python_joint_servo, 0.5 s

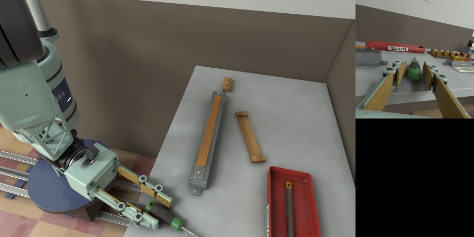R joints 42 72 138 151 111 -14, 684 -377 25, 96 -25 -9, -25 -97 0, 50. Torso joints 147. Camera 815 -641 600, -20 70 -68, 96 27 -1
arm.servo_j([0.727, 1.252, 2.402, 2.635, 1.939, -0.243])
arm.gripper.move(0.050)
torso.move(0.147)

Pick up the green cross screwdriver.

arm.servo_j([0.725, 1.265, 2.389, 2.637, 1.946, -0.242])
